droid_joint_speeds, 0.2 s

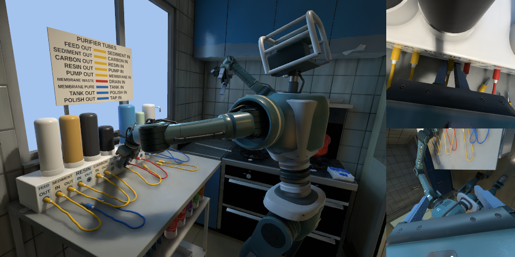R joints 103 25 -58 64 -48 107 -145, 451 -70 437, -32 65 -69, 35 -60 -72, 110. L joints 74 66 -84 85 61 -61 51, 568 465 49, 45 20 -87, 41 -91 0, 19. Torso joints 462. Base. Camera -294 777 431, 74 -64 -22, -65 -76 4

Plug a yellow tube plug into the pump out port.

[0.00, 0.01, 0.00, 0.01, 0.00, 0.00, 0.01, 0.00, 0.01, 0.00, 0.00, 0.01, -0.01, -0.03, 0.01, 0.79, 0.000, 0.000, 0.000, 0.00]
